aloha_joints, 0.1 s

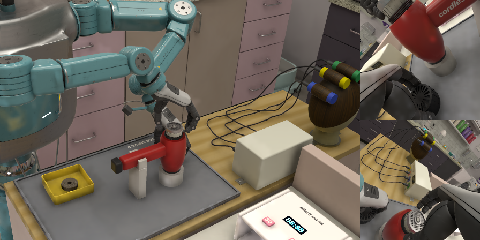R joints 110 -10 -94 68 -100 56 -146, 522 197 189, 0 0 -100, 64 77 0, 58, tips 15 11 124, 21 84 126, 4 83 125. L joints 105 61 -122 133 31 -73 105, 452 266 33, 0 0 -100, -96 -26 0, 49, tips 15 -14 124, 21 -79 125, 4 -78 125. Torso joints 229. Base. Camera 1184 -571 855, -54 65 -54, 74 67 7
[1.831, 1.066, -2.137, 2.329, 0.542, -1.275, 1.826, 0.51, 0.015, -0.014, 0.124, 0.021, -0.079, 0.125, 0.004, -0.078, 0.125, 1.919, -0.177, -1.638, 1.186, -1.742, 0.979, -2.551, 0.60, 0.015, 0.011, 0.124, 0.021, 0.084, 0.126, 0.004, 0.083, 0.125, 0.229, 0.000, 0.000, 0.000]

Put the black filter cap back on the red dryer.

[1.831, 1.066, -2.137, 2.329, 0.542, -1.275, 1.826, 0.35, 0.019, -0.054, 0.112, 0.020, -0.051, 0.119, 0.004, -0.063, 0.121, 1.919, -0.177, -1.638, 1.186, -1.742, 0.979, -2.551, 0.61, 0.016, 0.010, 0.124, 0.021, 0.084, 0.126, 0.004, 0.084, 0.125, 0.229, 0.000, 0.000, 0.000]
